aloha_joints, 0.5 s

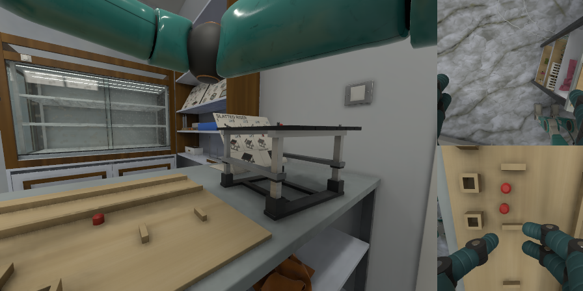R joints 108 34 -69 93 93 -96 91, 456 20 113, 2 -1 -100, 99 -15 2, 25, tips 0 -21 145, 12 21 146, -12 21 146. L joints 147 22 105 74 67 95 -155, 510 464 354, 26 0 -97, -1 -100 0, 126, tips 0 75 145, 12 -74 147, -12 -74 147. Torso joints 441. Base. Head -46 6. Camera 169 -66 184, 69 -71 -10, -72 -70 0
[2.570, 0.392, 1.838, 1.289, 1.167, 1.651, -2.705, 1.00, 0.000, 0.075, 0.145, 0.012, -0.074, 0.147, -0.012, -0.074, 0.147, 1.890, 0.594, -1.205, 1.626, 1.627, -1.668, 1.595, 0.20, 0.000, -0.021, 0.145, 0.012, 0.021, 0.146, -0.012, 0.021, 0.146, 0.441, 0.000, 0.000, 0.000, -0.800, 0.100]

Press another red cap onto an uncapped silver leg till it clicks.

[2.571, 0.393, 1.837, 1.289, 1.167, 1.652, -2.706, 1.00, 0.000, 0.075, 0.145, 0.012, -0.074, 0.147, -0.012, -0.074, 0.147, 1.866, 0.444, -1.262, 1.495, 1.556, -1.607, 1.652, 0.20, 0.000, -0.022, 0.144, 0.012, 0.021, 0.147, -0.012, 0.021, 0.146, 0.441, 0.000, 0.000, 0.000, -0.800, 0.102]
